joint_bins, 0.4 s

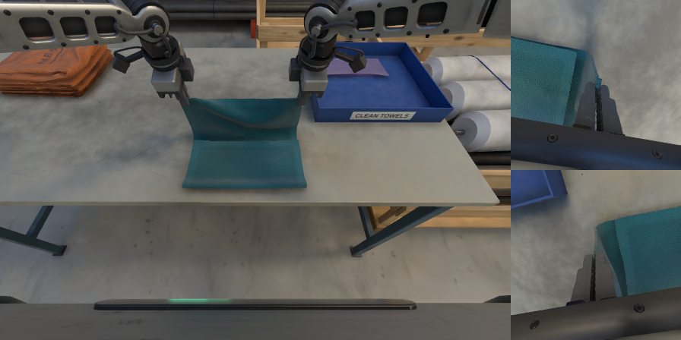R joints 99 23 -115 80 -88 63 -33, 557 -119 979, 22 0 -98, -98 0 -22, 3. L joints 95 34 -108 83 -94 67 -39, 556 179 979, 22 0 -98, 98 1 22, 4. Torso joints 482. Base. Head 0 57. Camera 109 0 1341, 54 0 -84, 0 -100 0

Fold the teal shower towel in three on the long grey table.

130 128 129 128 129 130 127 0 134 127 122 128 133 126 128 5 124 127 128 128 128 128
